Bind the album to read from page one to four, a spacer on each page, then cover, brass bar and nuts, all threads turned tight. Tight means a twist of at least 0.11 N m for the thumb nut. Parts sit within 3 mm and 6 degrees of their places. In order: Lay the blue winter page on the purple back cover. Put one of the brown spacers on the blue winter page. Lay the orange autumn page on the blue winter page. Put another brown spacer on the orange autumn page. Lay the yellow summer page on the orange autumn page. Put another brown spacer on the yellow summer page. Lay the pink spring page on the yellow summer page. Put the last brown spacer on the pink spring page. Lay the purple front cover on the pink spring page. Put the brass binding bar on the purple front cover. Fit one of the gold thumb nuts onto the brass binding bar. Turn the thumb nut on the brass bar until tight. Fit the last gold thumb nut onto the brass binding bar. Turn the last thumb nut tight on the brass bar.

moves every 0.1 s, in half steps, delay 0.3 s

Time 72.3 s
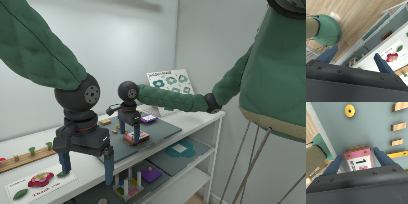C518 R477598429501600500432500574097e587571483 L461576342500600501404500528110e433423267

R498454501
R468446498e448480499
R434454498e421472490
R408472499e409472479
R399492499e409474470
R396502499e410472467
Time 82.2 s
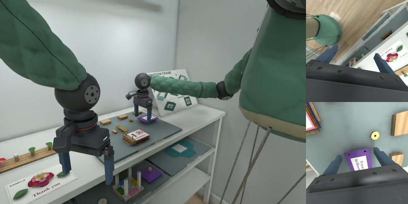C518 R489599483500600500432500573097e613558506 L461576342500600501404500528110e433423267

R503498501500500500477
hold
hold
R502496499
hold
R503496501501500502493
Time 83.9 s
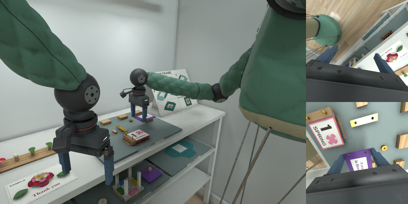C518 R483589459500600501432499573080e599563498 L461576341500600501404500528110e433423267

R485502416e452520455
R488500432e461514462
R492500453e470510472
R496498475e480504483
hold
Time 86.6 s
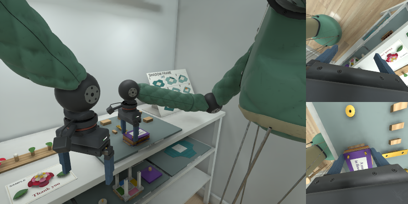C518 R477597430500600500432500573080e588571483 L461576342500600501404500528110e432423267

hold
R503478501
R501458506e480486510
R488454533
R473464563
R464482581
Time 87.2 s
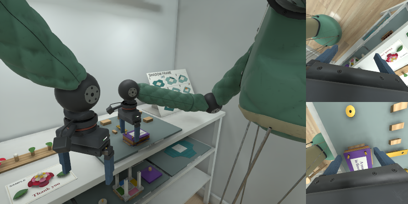C518 R477595430500600500432500573097e587570483 L461576342500600501404500528110e432423267

R463496586e481470530
R464504583e483470529
R470504569
R480502548
R488500533
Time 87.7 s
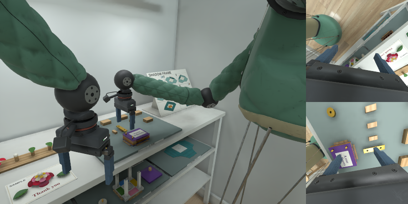C518 R469589446500600500432500573097e584564490 L461576342500600500404500528110e432423268

R495498516
R501498506500500500500
hold
hold
R503514501
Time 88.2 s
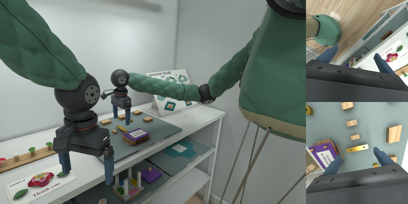C518 R463590457500600500432500573097e582560494 L461576342500600501404500528110e433423267

R503528501
R502536499
R502534499
R503528501
R503520501e496500497
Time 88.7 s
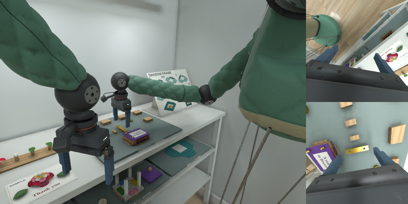C518 R463594458500600500432500573097e583561493 L461576342500600501404500528110e433423267

R502510499
hold
hold
hold
R504496500500500500476
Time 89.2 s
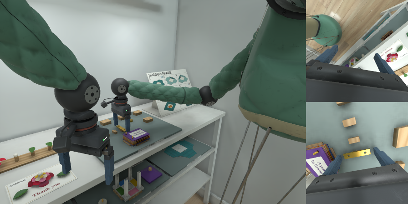C518 R463600458500600500432500573097e584562492 L461576342500600501404500528110e433423267

hold
hold
hold
hold
hold
R503486501500500500492
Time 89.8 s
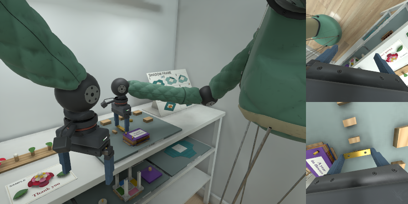C518 R463600458500600500432500573080e584563492 L461576342500600501404500528110e433423267

R502466499
R510448484
R523440457
R536456433e494508487
R542480414e498518479
R543500411e501526470
R540506419e502526468
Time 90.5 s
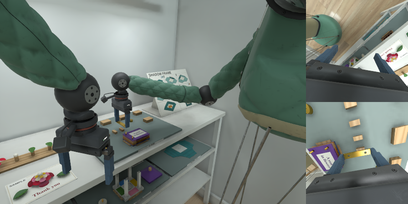C518 R465592454500600500432500573080e583562492 L461576342500600500404500528110e433423267

R533504436e502520472
R524504454498500501500e499514480
R514500475
hold
hold
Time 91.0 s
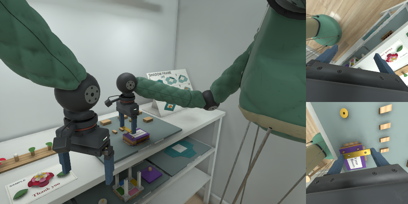C518 R475591433500600500432500573080e585568486 L461576341500600501404500528110e433423267

hold
hold
R504500500
R504504500
R503508501
R503508501
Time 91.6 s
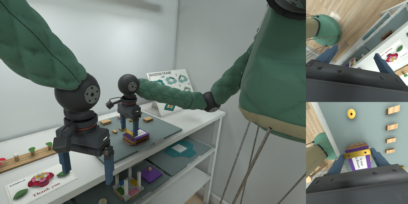C518 R476591430500600500432500573080e586569484 L461576342500600500404500528110e433423267

R503508501
R503508501
R503510501
R503510501
R502506499
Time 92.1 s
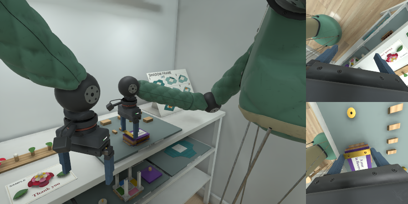C518 R477593430500600500432500573080e587570484 L461576342500600501404500528110e433423267

R502502499
hold
hold
R504496500500500500517
hold
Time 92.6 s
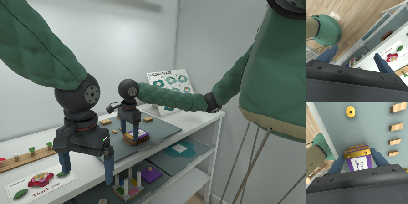C518 R476596430500600500432500573080e587570483 L461576342500600501404500528110e433423267

hold
R503498501
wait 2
R502492499
R502488499
R503482501
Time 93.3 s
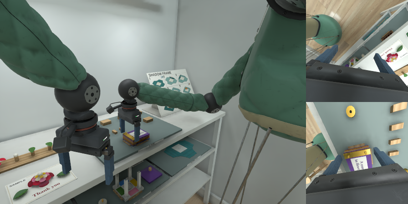C518 R477596430500600500432500573097e587570484 L461576342500600501404500528110e433423267

R503476501
R496470497500494500500
R491470491500482500500
R483476484500458500500e455468518
R476484479500434500500e446456527
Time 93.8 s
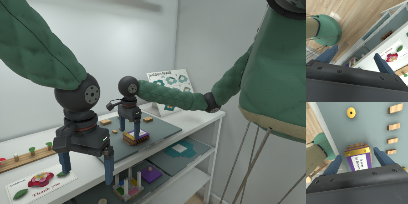C518 R476591429500600500430500572097e585570484 L461576342500600501404500528110e433423267

R470490477500418500500e442450527
R471496474500410500500e443448524
R471498474498402501500e443444524
R472500476498396501500e442444523
R473500478498394501500e443444520
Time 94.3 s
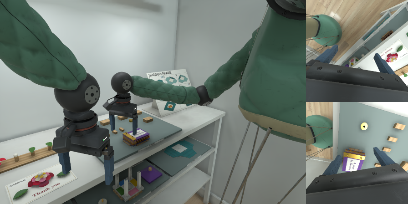C518 R469588424500600500402500519097e573559490 L461576342500600500404500528110e433423268

R473500478500388500500e441442516
R476500479500388500500e445444512
R478500479498390501500e449444510
R483498484498394501500
R485498488500398500500
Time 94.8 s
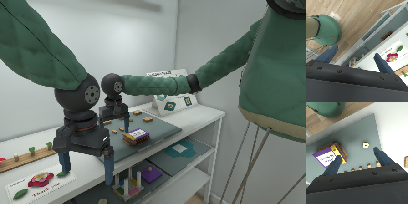C518 R462589418500600500423500436097e562547495 L461576342500600500404500528110e433423267

R488500490500400500500
R493498490500406500500
R495498494498416501500e469460505
R497496495498428501500
R499496498500456500500
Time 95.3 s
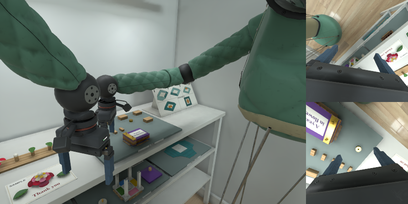C518 R457590414500600500508500400097e552533498 L461576342500600501404500528110e433423267

hold
R503498501500498500500
hold
R503500501500500500460
R502514499500500500460
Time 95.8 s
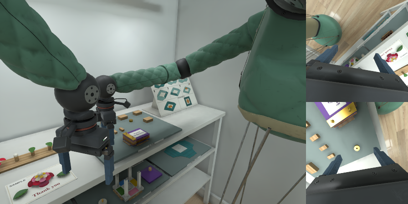C518 R456590413500600500548500412097e548526500 L461576342500600501404500528110e433423267

R502532499500500500460
R503542501500502500460
R503544501501502502477
R504538500
R504526500
R504512500
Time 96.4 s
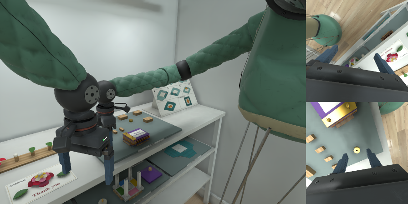C518 R456598413501600500548500412040e549530498 L461576342500600501404500528110e433423267

R503502501
hold
hold
R503498501498500501474
hold
hold
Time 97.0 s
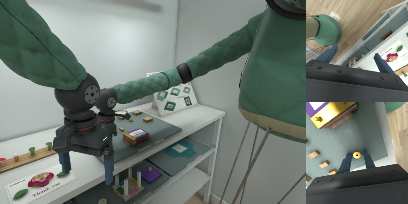C518 R456603413500600500548500412036e549532497 L461576342500600501404500528110e433423267

hold
hold
hold
R502496499500498500500
R502488499500496500500
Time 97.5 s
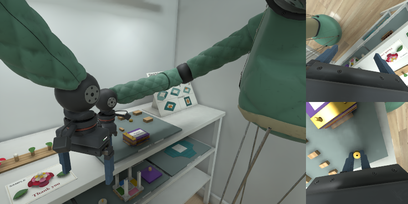C518 R456603413500600500548500412020e550532498 L461576342500600501404500528110e433423267

R503480501500490500500
R503470501500466500500e480468505
R504460500500438500500
R508448503500418500500
R519448506500408500500
R530456514500400500500
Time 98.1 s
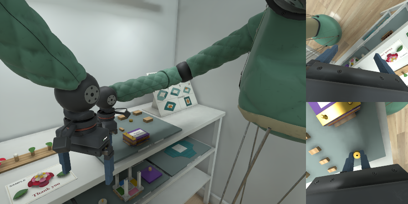C518 R456600413500600500558500418020e548529499 L461576342500600501404500528110e433423267

R544470520500396500500e500442531
R552486523499392498500
R553494525500386500500
R553502525500386500500
R551502521500388500500
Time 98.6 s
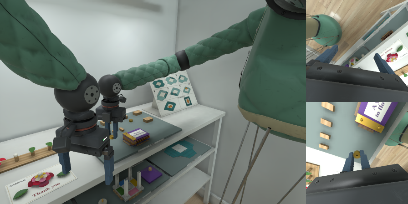C518 R462589416500600500599500489020e547513507 L461576342500600501404500528110e433423267

R547502521500388500500e506454521
R540502518500392500500
R534500514500398500500
R528500511499404498500
R520500508500416500500
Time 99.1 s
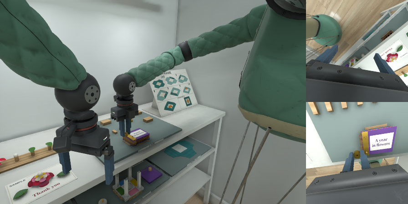C518 R475590423500600500552500585020e552499517 L461576342500600501404500528110e433423267

R514498506500426500500
R510498502500454500500
R505496502
hold
hold
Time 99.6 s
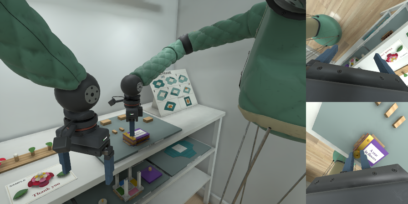C518 R480590425500600500482500598020e552492519 L461576342500600501404500528110e433423267

hold
R502500499
R502502499
R502504499
R502508499
R503510501
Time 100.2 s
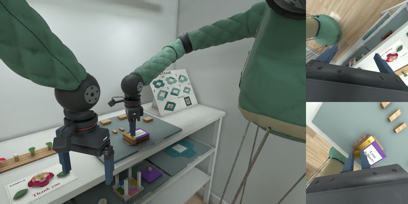C518 R481591425500600500475500597020e552491519 L461576342500600501404500528110e433423267

R503508501
R503506501
hold
hold
hold
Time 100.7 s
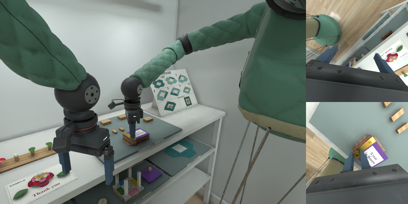C518 R481593425500600500475500597020e552493519 L461576342500600501404500528110e433423267

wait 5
R503498501500548500500
R503498501500596500500
R503498501500616500500
R504498500500618500500
R504498500500622500500e519550493
R504498500500618500500
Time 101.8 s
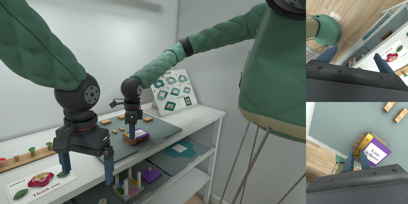C518 R480594425500600500510500600020e554498519 L461576342500600501404500528110e433423267

R504498500502618499500
R504498500500616500500
R504498500500618500500
R504498500500618500500
R504498498500622500500e518554482
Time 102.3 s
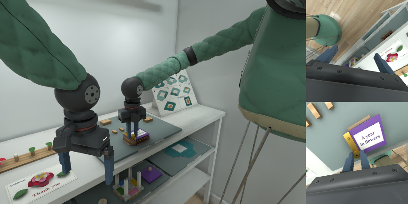C518 R481594425500600500593500538020e561511518 L461576342500600501404500528110e433423267

R504498498500622500500
R504498498500618500500
R504498498500618500500
R504498498500620500500e520558472
R504498498500618500500
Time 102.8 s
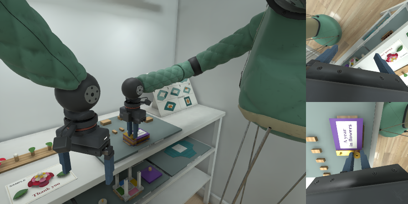C518 R481594425500600500576500435020e569526515 L461576342500600501404500528110e433423267

R502498499498618501500
R501498497498618501500e521562462
R502498499500620500500
R502498499500620500500
R504498498500622500500e521564449
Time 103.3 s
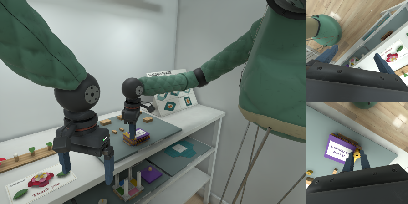C518 R481594425500600500478500402020e576541508 L461576342500600501404500528110e433423267

R504498498500620500500
R502498499501618502500
R502498499501612502500e516560438
R502498499500570500500
R502498499500526500500
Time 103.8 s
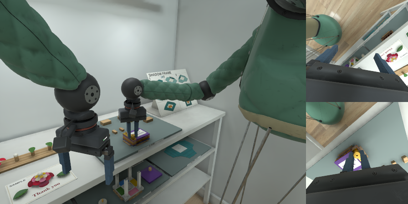C518 R481594425500600500403500475020e583558496 L461576342500600501404500528110e433423267

hold
hold
R502498499500500500511
hold
hold
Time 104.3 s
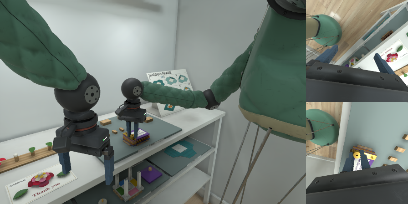C518 R481594425500600500404500529020e586567488 L461576342500600501404500528110e433423267

R503498501
R503498501500492500500
R503498501500452500500
R503496501500408500500e472446552
R504496503500388500500
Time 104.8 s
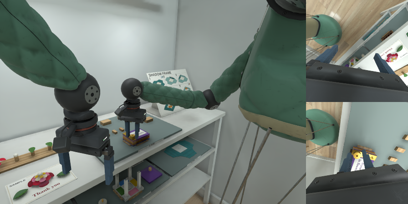C518 R481594425500600500404500529031e586567488 L461576342500600501404500528110e433423267

R504496503498384501500
R502496499497384499500e468434548
R503496501500382500500
R503496501500384500500
R504498500499384498500e468440534
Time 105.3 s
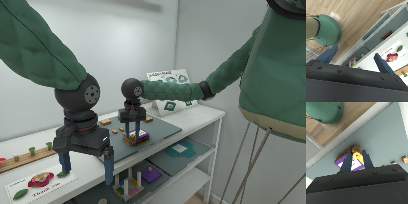C518 R481594425500600500411500455031e582555499 L461576342500600500404500528110e433423267

R503496501499382498500
R503496501498384501500
R503498501498382501500e467442523
R503498501500384500500
R503496501500386500500
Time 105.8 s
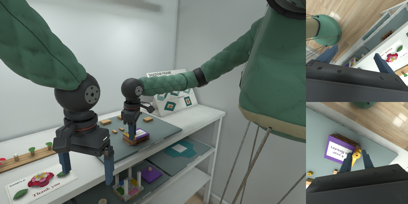C518 R481594425500600500497500400031e574538510 L461576342500600501404500528110e433423267

R504496498500384500500
R502496499500384500500e467446510
R503496501500384500500
R504496503500386500500
R503498501500384500500e470448506
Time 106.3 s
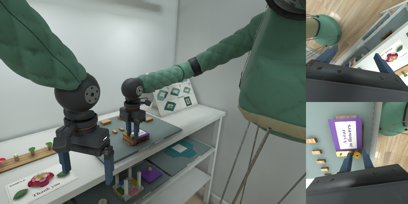C518 R481594425500600500586500450031e567523516 L461576342500600501404500528110e433423267

R503496501499380498500
R503496501500382500500
R503496501500384500500
R502496499500390500500
R504496498500432500500
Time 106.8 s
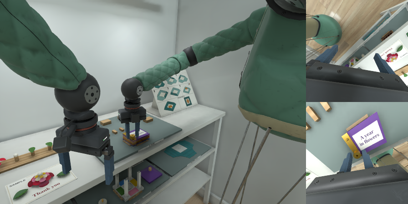C518 R481594425501600500586499552031e560509518 L461576342500600500404500528110e433423267

R504498500500474500500
hold
hold
R503496501500500500479
hold
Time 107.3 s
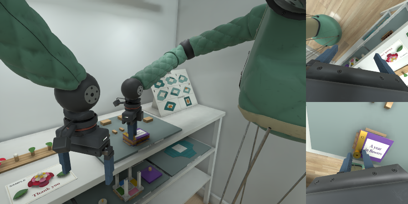C518 R481594425500600501528499596031e555500519 L461576342500600501404500528110e433423267

hold
hold
hold
hold
R502498499498508501500e496502496
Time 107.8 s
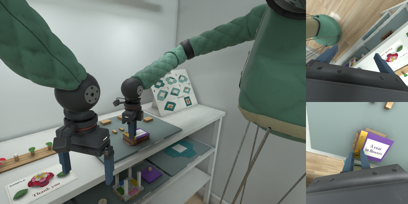C518 R481594425501600501528499596020e555500519 L461576342500600501404500528110e433423267

R502498499498548501500e505518497
R502498499500592500500
R504498500500612500500
R504498500500618500500
R504498500500616500500
R504498500500618500500e519552488
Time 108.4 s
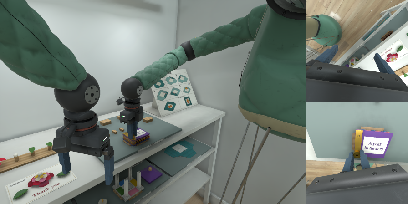C518 R481594425501600500567499574020e559506519 L461576342500600501404500528110e433423267

R503498501500618500500
R502498499500618500500
R502498499500618500500
R504498500500618500500e520552481
R504498500500616500500
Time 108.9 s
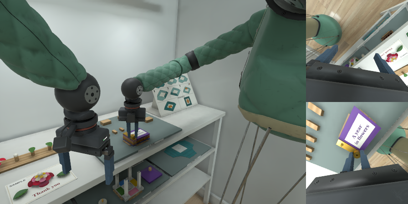C518 R481594425500600500599499487020e564517517 L461576342500600501404500528110e433423267

R502498499500614500500
R502498499500616500500
R503498501500616500500
R504498500500618500500e520556468
R504498498500618500500
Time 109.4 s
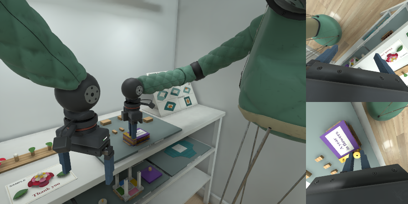C518 R481594425500600499535499406020e572532513 L461576342500600501404500528110e433423267

R502498499500616500500
R503498501500618500500
R503498501500616500500e519560453
R504498498502618499500
R504498498500616500500
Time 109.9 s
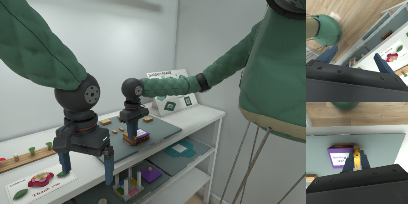C518 R481594425500600500434500425020e579548504 L461576342500600501404500528110e433423267

R503498501501610502500e518558442
R503498501500568500500
hold
hold
hold
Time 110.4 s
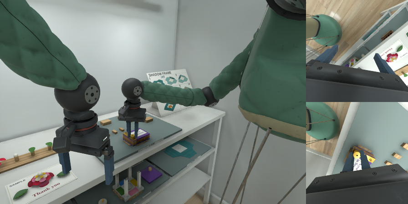C518 R481594425500600500402500520020e586565490 L461576342500600501404500528110e433423267

R502496499500500500511
hold
hold
R504498500
R504498500500474500500
